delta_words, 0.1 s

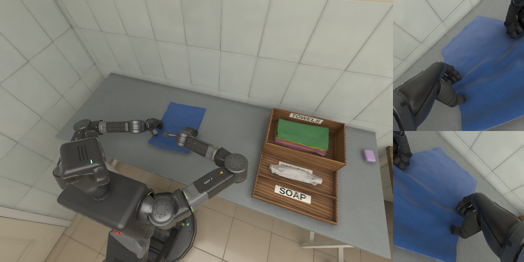R -124 994 577, -3 100 3, 24 -2 97, 44, tips 15 17 124, 21 76 125, 4 76 125, -13 74 122, -28 76 109. L -318 993 641, 4 100 0, -40 2 -92, 44, tips 15 -17 125, 21 -76 125, 4 -77 125, -13 -75 122, -28 -76 109. Base. Camera 1010, -6 84 54, 100 7 0

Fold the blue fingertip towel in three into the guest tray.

R down 3 near 1 tipaway 0 close 24t501519497i500491499m500495500r500498500l500498500 L down 3 tipaway 0 close 24t501481496i500508499m500505499r500503500l500503500 B500500500
